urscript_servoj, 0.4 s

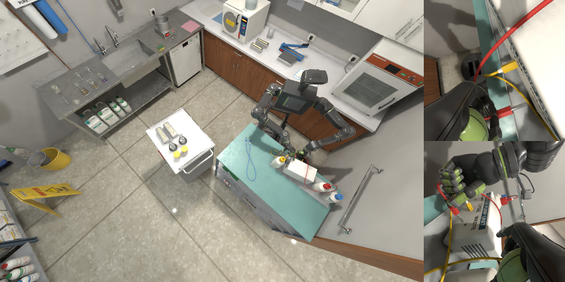R joints 93 16 -105 96 -150 35 -146, 558 103 135, 62 7 -78, 22 94 26, 72, tips 15 -12 123, 16 106 124, 7 43 74, -10 40 66, -21 39 60. L joints 89 53 -100 105 86 -75 147, 466 197 51, 8 -65 -75, 3 -75 66, 0, tips 17 -37 106, 19 -53 108, 7 -45 62, -10 -43 56, -22 -42 50. Torso joints 432. Base. Camera 1235 -370 1513, -38 -14 -91, -37 93 1
servoj([1.6278, 0.2842, -1.8328, 1.6805, -2.6197, 0.6113, -2.5407]) # right
rq_move(65) # right
set_thumb([0.015, -0.012, 0.123]) # right
set_index([0.016, 0.106, 0.124]) # right
set_middle([0.007, 0.043, 0.074]) # right
set_ring([-0.010, 0.040, 0.066]) # right
set_little([-0.021, 0.039, 0.060]) # right
servoj([1.5505, 0.9227, -1.7476, 1.8413, 1.5084, -1.3064, 2.5679]) # left
rq_move(255) # left
set_thumb([0.017, -0.037, 0.106]) # left
set_index([0.019, -0.053, 0.108]) # left
set_middle([0.007, -0.045, 0.062]) # left
set_ring([-0.010, -0.043, 0.056]) # left
set_little([-0.022, -0.042, 0.050]) # left
set_torso([0.432])
set_base([0.000, 0.000, 0.0000])

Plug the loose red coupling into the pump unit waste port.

rq_move(66) # right
set_index([0.016, 0.105, 0.124]) # right
set_ring([-0.010, 0.041, 0.065]) # right
set_little([-0.021, 0.039, 0.059]) # right
servoj([1.5502, 0.9172, -1.7444, 1.8275, 1.5115, -1.3076, 2.5612]) # left
set_thumb([0.020, -0.052, 0.098]) # left
set_index([0.022, -0.039, 0.099]) # left
set_base([0.000, 0.000, 0.0004])
